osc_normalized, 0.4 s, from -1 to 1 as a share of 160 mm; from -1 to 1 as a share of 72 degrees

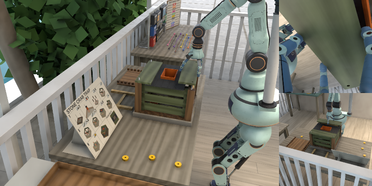R 321 -2 297, -1 1 -100, 52 -85 -1, 109, tips 0 -58 149, 72 40 146, -44 19 147. Base. Camera 248 1580 951, 23 -85 -47, -96 -27 3

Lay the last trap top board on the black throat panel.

[-0.014, -0.013, -0.042, 0.004, 0.005, -0.009, -0.32, 0.000, 0.000, 0.000, 0.000, 0.000, 0.000, 0.000, 0.000, 0.000, 0.000, 0.000, 0.000]
